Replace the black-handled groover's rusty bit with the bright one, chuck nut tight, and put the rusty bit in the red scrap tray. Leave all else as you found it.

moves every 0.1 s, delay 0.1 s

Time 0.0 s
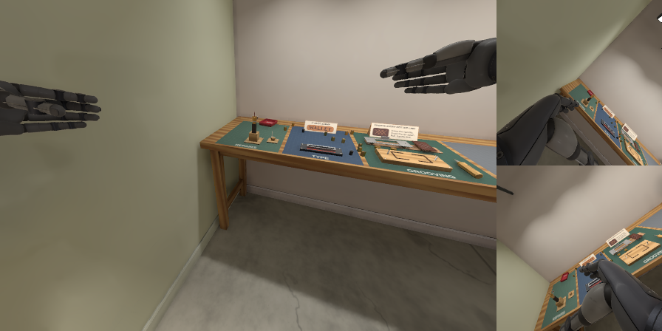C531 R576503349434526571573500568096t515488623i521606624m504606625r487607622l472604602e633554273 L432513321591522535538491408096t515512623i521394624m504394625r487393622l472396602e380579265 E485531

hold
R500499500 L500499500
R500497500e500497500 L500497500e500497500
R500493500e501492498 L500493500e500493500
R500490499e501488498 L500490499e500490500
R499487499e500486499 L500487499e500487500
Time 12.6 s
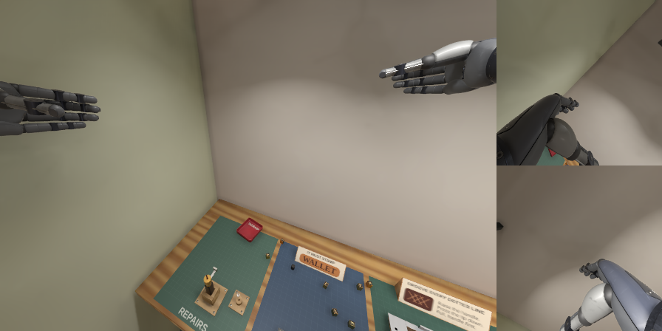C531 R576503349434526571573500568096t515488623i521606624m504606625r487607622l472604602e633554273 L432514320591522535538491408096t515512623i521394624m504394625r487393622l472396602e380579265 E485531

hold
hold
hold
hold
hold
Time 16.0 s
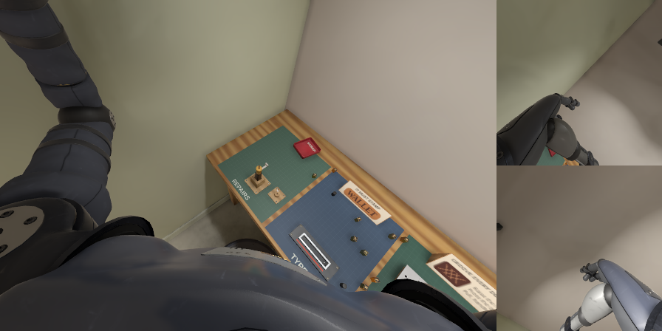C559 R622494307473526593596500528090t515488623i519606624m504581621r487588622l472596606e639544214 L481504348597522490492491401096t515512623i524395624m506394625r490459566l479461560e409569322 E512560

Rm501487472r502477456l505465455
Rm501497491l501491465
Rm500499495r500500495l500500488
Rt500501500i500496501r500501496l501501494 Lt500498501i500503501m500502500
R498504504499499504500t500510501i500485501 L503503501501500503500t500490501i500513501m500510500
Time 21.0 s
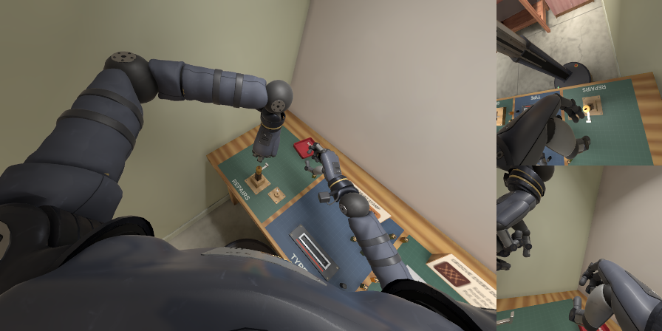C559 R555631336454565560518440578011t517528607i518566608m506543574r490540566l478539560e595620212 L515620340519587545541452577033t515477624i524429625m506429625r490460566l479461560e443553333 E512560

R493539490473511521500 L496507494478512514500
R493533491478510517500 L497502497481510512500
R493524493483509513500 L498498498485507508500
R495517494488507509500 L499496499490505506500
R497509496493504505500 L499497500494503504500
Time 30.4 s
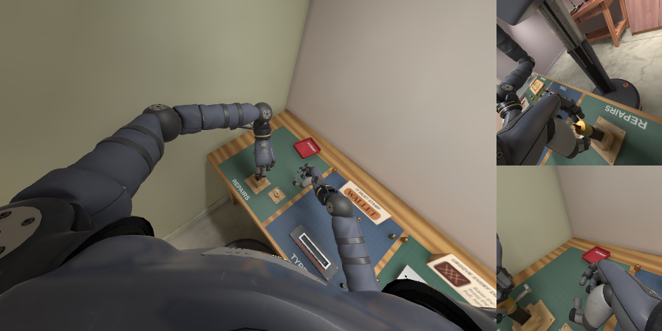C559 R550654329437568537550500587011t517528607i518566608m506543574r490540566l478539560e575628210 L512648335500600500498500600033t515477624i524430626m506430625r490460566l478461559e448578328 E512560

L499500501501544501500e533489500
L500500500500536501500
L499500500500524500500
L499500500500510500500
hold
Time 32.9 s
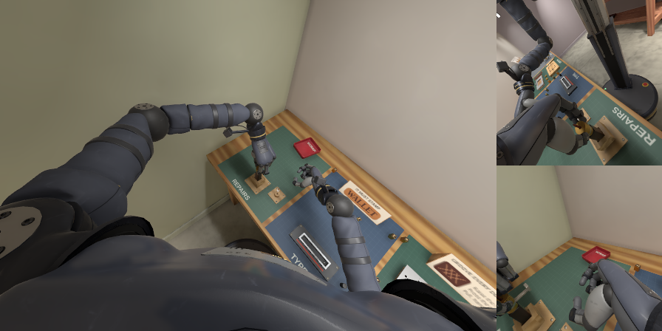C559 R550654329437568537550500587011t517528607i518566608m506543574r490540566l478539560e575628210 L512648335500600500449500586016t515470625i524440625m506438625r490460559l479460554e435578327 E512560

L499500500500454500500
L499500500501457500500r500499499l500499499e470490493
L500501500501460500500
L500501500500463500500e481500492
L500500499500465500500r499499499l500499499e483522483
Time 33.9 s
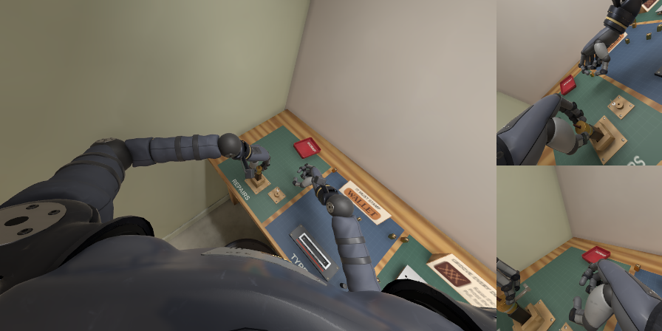C559 R550653329437568537550500587011t517528607i518566608m506543574r490540566l478539560e575628210 L512648335500600499414500449016t516470624i524439625m505437626r490458556l478458551e412593311 E512560

L500500500500450500500
L500500500500450501500
L500500500500449501500
L501500500500454501500e547521490
L501500499500462501500
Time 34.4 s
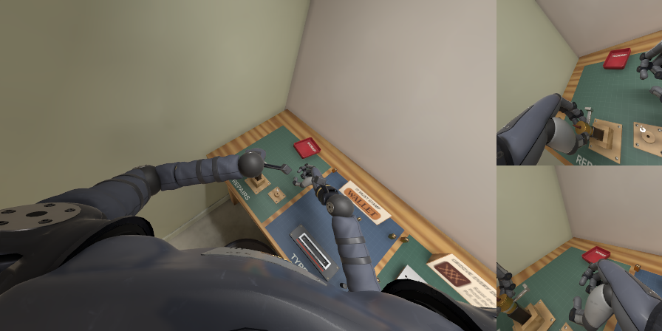C559 R550653329437568537550500587011t517528607i518566608m506543574r490540566l478539560e575628210 L512648335501600500491500400016t516470624i524440625m505438626r490458556l478458551e429612302 E512560

L500500499500475502500
L500500499499489502500
hold
L499500499500500500500
Lt500485495r500499500
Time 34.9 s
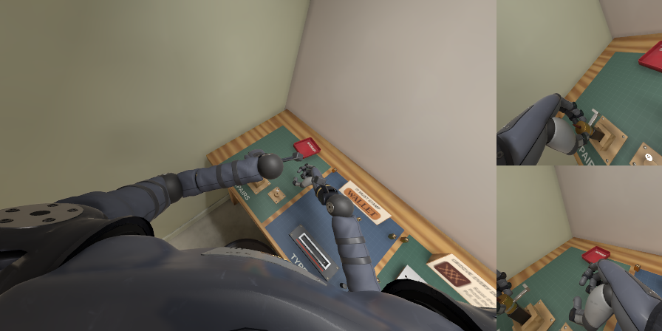C559 R550654329437568537550500587011t517528607i518566608m506543574r490540566l478539560e575628210 L512648335500600500530500405016t516470624i524440625m505438626r490458556l478458551e441616299 E512560

hold
Lt500492498i499504499m500504498
L500500499500501500500t501500500i500499500m500501500r500501500
L500500500500507500500t501501500i500498500m500498500
L500500500500514500500t500502500i500497500m500497500
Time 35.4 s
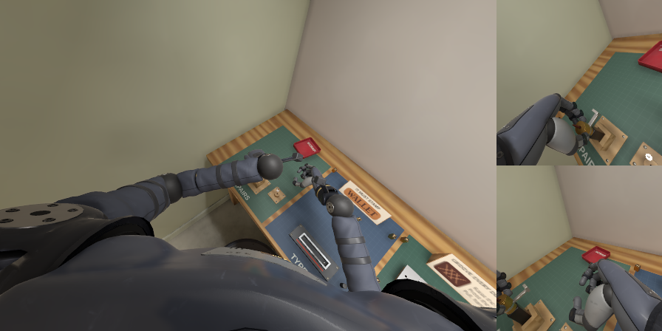C559 R550654329437568537550500587011t517528607i518566608m506543574r490540566l478539560e575628210 L512648335500600500530500405018t515471624i524439626m505437626r490457556l478458551e441616299 E512560

L500500500500525500500t500503500i500496500m500496500e474489509
L500500500500539500500t499507500i500492500m500493500r500501502l500501501
L499500500500547500500t499505500r500501506l501503503
L499499500499550500500t499502500l500501503e455471513
L500499500499550499500m501499500l501502506
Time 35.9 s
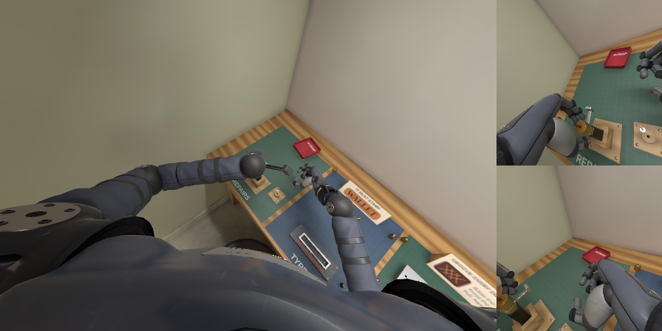C559 R550654329437568537550500587011t517528607i518566608m506543574r490540566l478539560e575628210 L512648335499600500474500404032t516477624i524431626m506430626r490459558l478459552e425609303 E512560

L500499500499550499500r500500502
L500499500500548499500r500500502l501501504e478463518
L500499500500545499500r500500502
L500500501499542499500r500500502l500500502e498464523
L500499502499540499500r500500502
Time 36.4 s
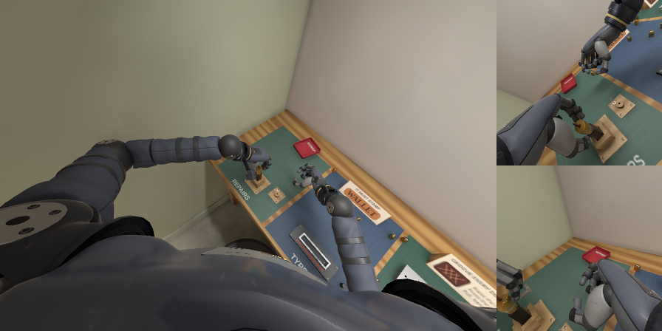C559 R550654329437568537550500587011t517528607i518566608m506543574r490540566l478539560e575628210 L512649334499600500408499462033t515477624i524429626m506429626r490459564l479461558e411591312 E512560

L500499502500538499500
L501499501500539500500
L501499500500541500500
L501499500499542499500
L500500500499545500500
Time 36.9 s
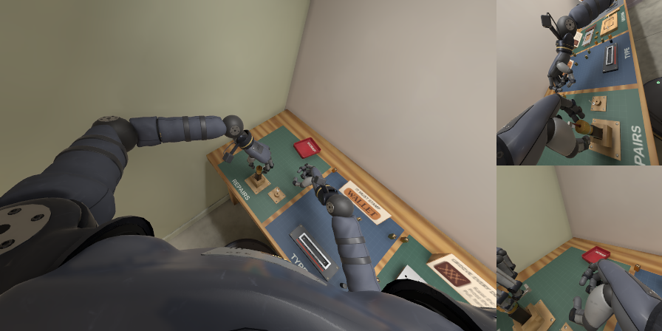C559 R550654329437568537550500587011t517528607i518566608m506543574r490540566l478539560e575628210 L512648335499600500406499535033t515477624i524429626m506429626r490459565l478461560e418581321 E512560

L500499500500549500500
L501500500500550500500
L501500500500550500500e548493510
L500500500500550500500
L500500500501550500500e546487506
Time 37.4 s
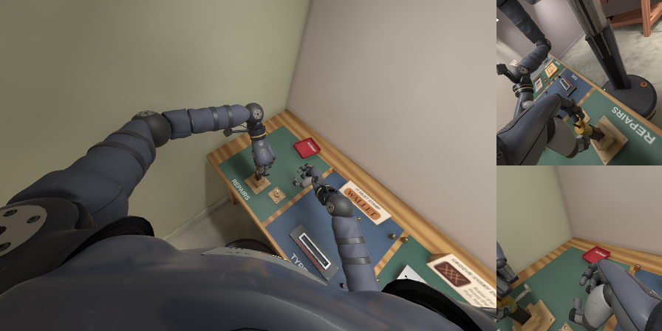C559 R550654329437568537550500587011t517528607i518566608m506543574r490540566l478539560e575628210 L512648335500600499470501595033t515477624i524429626m506429626r490459565l478461560e440581327 E512560

L500500500501550501500
L500500500501548501500
L500501500501541501500e528490500
L499500500500531501500
L499500500500516500500
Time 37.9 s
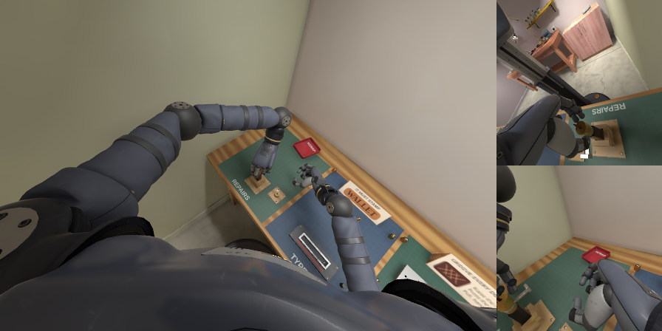C559 R550654329437568537550500587011t517528607i518566608m506543574r490540566l478539560e575628210 L512648335500600500555500584033t515477624i524429626m506429626r490459565l478461560e460576328 E512560

hold
hold
L500500500500500500500
hold
Lt500495500i500506500m500506500
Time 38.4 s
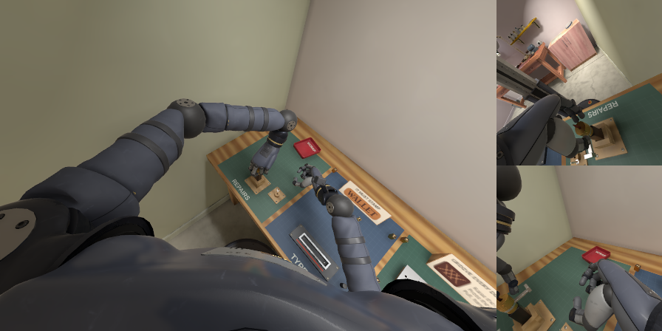C559 R550654329437568537550500587011t517528607i518566608m506543574r490540566l478539560e575628210 L512648335500600500566500575033t515477624i524429626m506429626r490459565l478461560e462575328 E512560

hold
Lt500495500i500506500m500506500
Lt500495500i500506500m500506500
Lt500496500i500506500m500506500
Lt500501500i500506500m500501500
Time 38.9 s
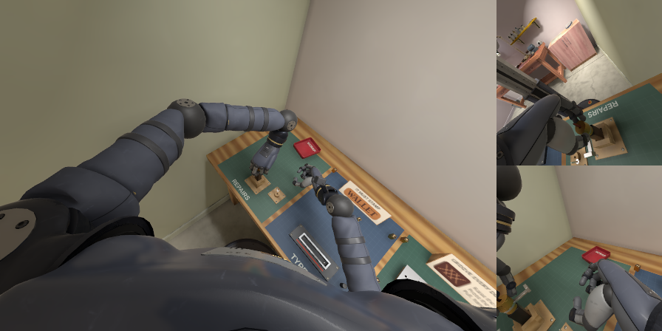C559 R550654329437568537550500587011t517528607i518566608m506543574r490540566l478539560e575628210 L512648335500600500566500575020t515472625i524437626m507436626r490459565l478461560e462575328 E512560

L500500500500499500500t500495498i499502499m500503498
Lt501488496i499504498m500505497r500500499l501500498
L500500500500497500500t501483495i499505498m499507497r500500497
L500500500500489500500t501487497i499505498m499506498l501499497
L500500500500478500500r500500497
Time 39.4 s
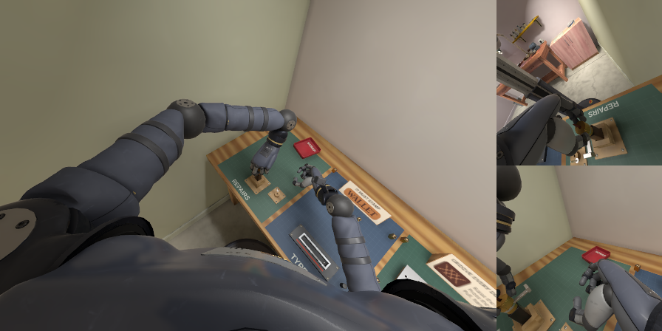C559 R550654329437568537550500587011t517528607i518566608m506543574r490540566l478539560e575628210 L512648335500600500563500578018t515471624i524439625m506438625r490459564l479461558e462575328 E512560

L499500500500465500500r500500497l501500497
L499499500500455500500l500500498e469507501
L499500500500451500500t501489497r500500497l500500498
L500500500500451500500t501488497l500500498
L500499499500451500500t502486496i499506498m500507497r500499497l500499498e453505496
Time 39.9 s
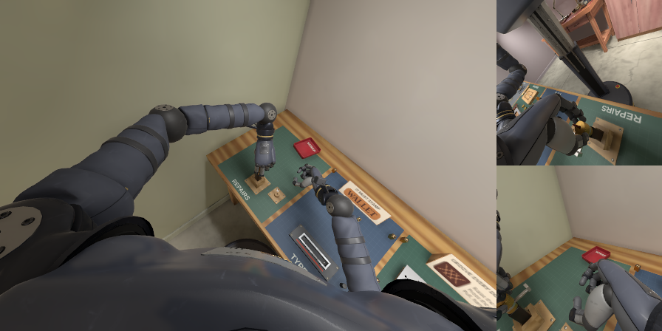C559 R550654329437568537550500587011t517528607i518566608m506543574r490540566l478539560e575628210 L512649335500600500492500600017t515471624i524439625m506438626r490459560l479460554e449579328 E512560

L500499500500451500500t502485496i499507498m500508497l500499498
L500500500500451499500t502486496i499506498r500499498l500499498
L500500500501451499500t502485496r500499498e456500489
L500500500500452500500t501489497i499505499m500506498l500499499
L500500500500454500500t501487496i499506498m500507497r499499499l500499499
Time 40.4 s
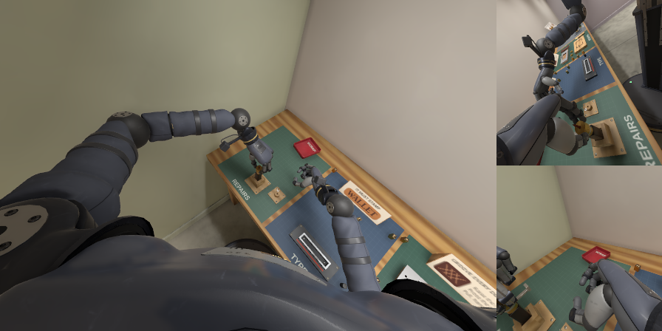C559 R550654329437568537550500587011t517528607i518566608m506543574r490540566l478539560e576628210 L512648335500600500416500554017t515470624i524439625m506438626r490458557l478459552e425581324 E512560

L500500500500457500500t501485496m500508497e473507485
L500500499500458499500i498507497m499509496e479525477
L500499499500458499500i498507498r500499500e486541469
L500499500500456500500t502486496i499506499m499508497e496550464
L499500501500454501500t503485495i499507498m500509496e506546466
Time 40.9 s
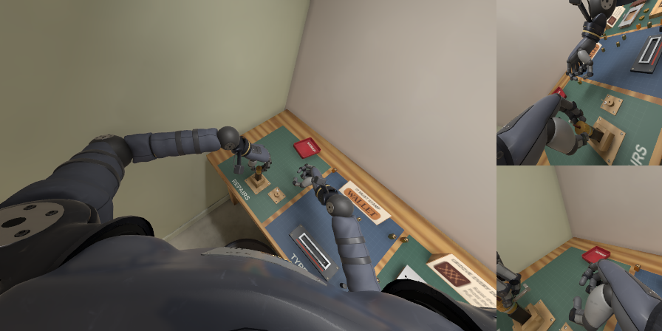C559 R550654329437568536550500587011t517528607i518566608m506543574r490540566l478539560e575627210 L512648334501600500403500476017t514470624i524439625m506437626r490457556l478458551e411590313 E512560

L500500501500452501500
L500500501501450501500
L500500500501449501500
L500500500500450501500
L501500500500450501500e547525487
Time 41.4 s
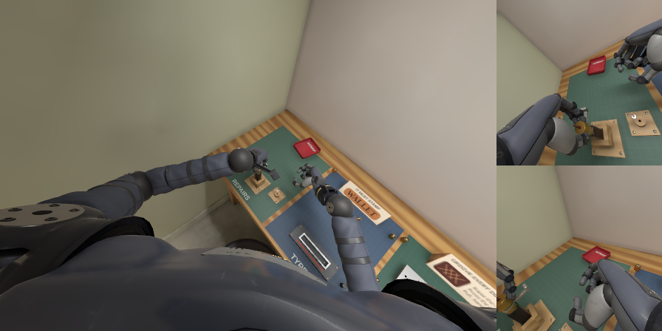C559 R550654329437568537550500587011t517528607i518566608m506543574r490540566l478539560e575628210 L512648335501600500461500408017t515470624i524439625m507438625r490457556l478458551e421611298 E512560

L501500500500453501500
L501500499500461501500
L501500499500472501500e531504499
L500499499500486501500t501486496i499506498m499507497
Lt501489497i499504499m499506498
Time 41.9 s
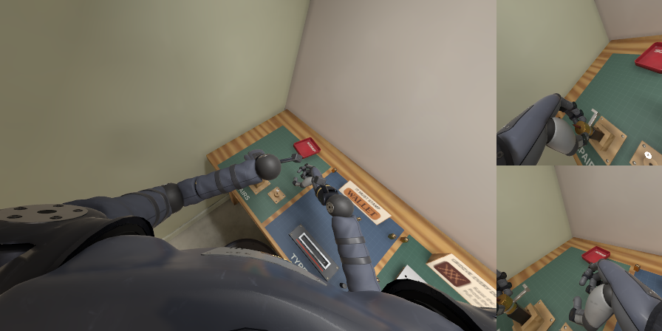C559 R550654329437568537550500587011t517528607i518566608m506543574r490540566l478539560e575628210 L512648335501600501529501404017t515470624i524439625m507438625r490457556l478458551e441620293 E512560

L499500499499500501500t501488497
Lt501489498m500506498
Lt501492498i499503499m500504498
L500500500500501500500t500498500i500501500m500501500
L500500500500504500500t500501500i500499500m500499500
